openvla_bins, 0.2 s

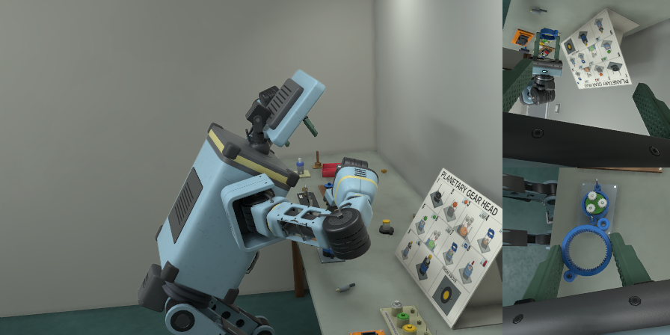R 265 154 1764, -12 70 71, 93 -17 32, 51. L 175 -105 2019, 49 74 -45, 85 -32 41, 110. Base. Camera 1645, -8 -95 -29

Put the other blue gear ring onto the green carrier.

124 133 158 127 100 120 95 128 128 128 128 128 128 255 128 128 128
